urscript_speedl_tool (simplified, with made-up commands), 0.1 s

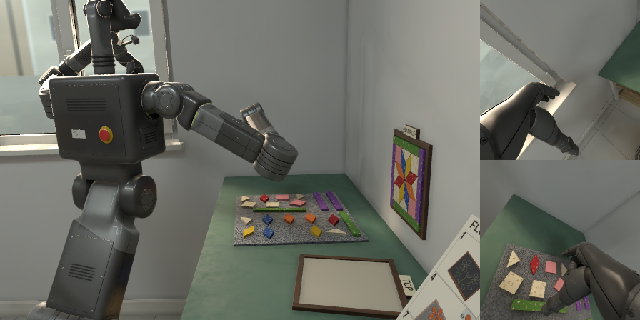R 69 343 1394, 3 100 4, 38 -5 92, 72, tips 15 -12 123, 15 106 124, 6 43 75, -10 40 66, -21 39 60. L -429 49 1610, 0 100 0, -39 0 -92, 96, tips 15 12 123, 21 -106 124, 4 -106 125, -13 -107 122, -28 -104 102. Base. Camera 527, -1 23 97, 100 4 0

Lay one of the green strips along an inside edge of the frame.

right: speedl(in_tool([-0.007, -0.022, 0.003, 0.11, 0.06, 0.13]), a=5)
right: rq_move(65)
right: set_thumb([0.000, 0.000, 0.000])
right: set_index([0.000, 0.000, 0.000])
right: set_middle([0.000, 0.000, 0.000])
right: set_ring([0.000, 0.000, 0.000])
right: set_little([0.000, 0.000, 0.000])
left: speedl(in_tool([0.000, 0.000, 0.000, 0.00, 0.00, 0.00]), a=5)
left: rq_move(0)
left: set_thumb([0.000, 0.000, 0.000])
left: set_index([0.000, 0.000, 0.000])
left: set_middle([0.000, 0.000, 0.000])
left: set_ring([0.000, 0.000, 0.000])
left: set_little([0.000, 0.000, 0.000])
set_base([0.000, 0.000, 0.00])
